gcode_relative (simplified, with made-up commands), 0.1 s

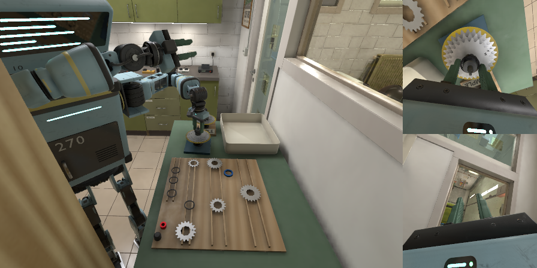R 322 356 579, 3 100 2, -54 0 84, 29. L 168 523 122, -1 1 -100, -100 -10 1, 41. Base. Camera 854 -62 688, -62 55 -55, 66 75 1

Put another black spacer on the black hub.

T2 G91 G1 X-0.1 Y0.0 Z-2.4 A0.0 B0.0 C0.0 S34.0
